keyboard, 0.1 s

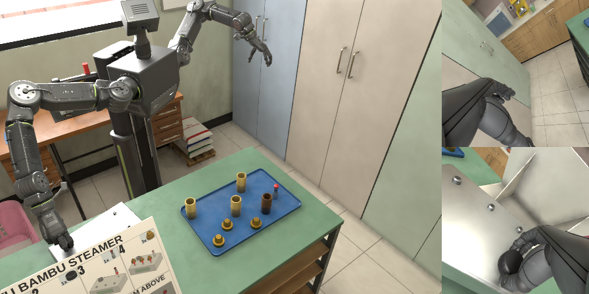R -496 835 599, -1 100 0, 63 0 -77, 37, tips 13 13 104, 20 63 106, 3 64 106, -9 35 47, -18 35 43. L 171 634 1459, 0 100 0, -89 0 45, 81, tips 13 10 103, 18 -89 104, 3 -90 105, -11 -90 102, -24 -88 86. Base. Camera 929, -1 62 79, 100 2 0

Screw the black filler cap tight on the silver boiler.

R> q10 z15 index 0 3 0 middle 1 1 0 ring 0 0 3 little 0 -1 2 L> a1
